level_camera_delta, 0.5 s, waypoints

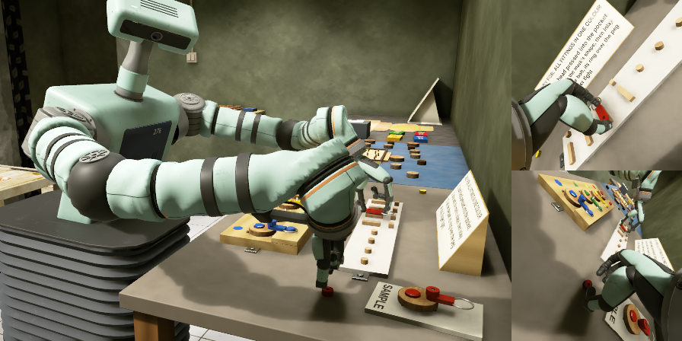R 104 295 569, 0 100 0, 38 0 92, 15, tips 14 20 91, 14 58 92, 5 36 62. L 255 290 883, 4 100 0, -90 3 44, 19, tips 13 -17 104, 12 -61 106, 5 -37 59. Base. Camera 1118, 0 23 97, 100 -1 0

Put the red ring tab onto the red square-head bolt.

R500500500500500500501t500500500i500500500m500500500 L500503500500500500485t500497500i500505499m500500499 B500500500
